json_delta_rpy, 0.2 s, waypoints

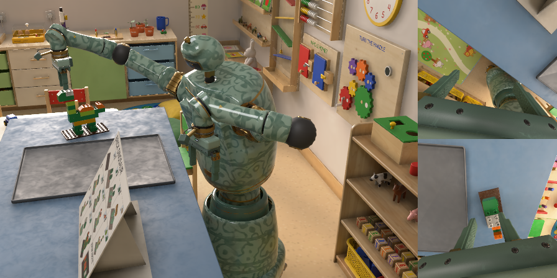R 527 -528 235, 0 1 -100, -9 -100 0, 45. L 393 299 163, 0 0 -100, 0 -100 0, 110. Base. Camera 1141 1389 893, -52 -74 -43, -82 58 0

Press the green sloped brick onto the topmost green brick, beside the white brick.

{"right": {"position": {"x": -47.8, "y": 65.0, "z": 31.2}, "rotation": {"roll": 0.6, "pitch": 0.1, "yaw": -0.5}}, "left": {"position": {"x": -0.2, "y": -0.1, "z": -0.1}}, "base": {"forward": 0.0, "left": -0.1, "turn_left": 0.0}}
